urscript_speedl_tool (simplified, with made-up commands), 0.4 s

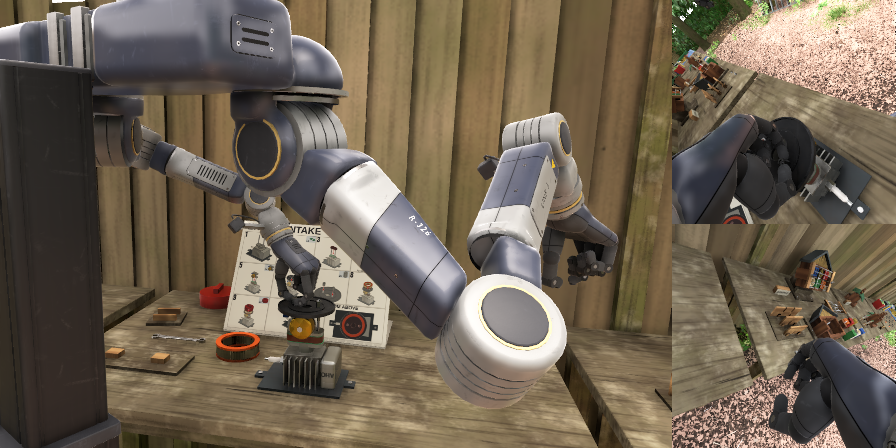R 340 222 735, 0 100 0, 86 0 51, 11, tips 17 29 107, 18 66 108, 6 44 74, -10 40 66, -21 39 59. L -72 368 1043, 0 100 0, -83 0 56, 0, tips 17 -36 106, 22 -56 108, 7 -44 63, -10 -42 56, -22 -42 51. Base. Camera 533, 1 18 98, 100 -3 0

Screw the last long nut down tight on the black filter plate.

right: speedl(in_tool([0.000, 0.001, 0.000, 0.00, 0.00, 0.00]), a=5)
right: rq_move(226)
right: set_thumb([0.000, 0.000, 0.000])
right: set_index([0.000, 0.000, 0.000])
right: set_middle([0.000, 0.000, 0.000])
right: set_ring([0.000, 0.000, 0.000])
right: set_little([0.000, 0.000, 0.000])
left: speedl(in_tool([0.005, -0.004, 0.000, 0.02, -0.01, 1.80]), a=5)
left: rq_move(255)
left: set_thumb([0.000, 0.000, 0.000])
left: set_index([0.000, 0.000, 0.000])
left: set_middle([0.000, 0.000, 0.000])
left: set_ring([0.000, 0.000, 0.000])
left: set_little([0.000, 0.000, 0.000])
set_base([0.000, 0.000, 0.000])
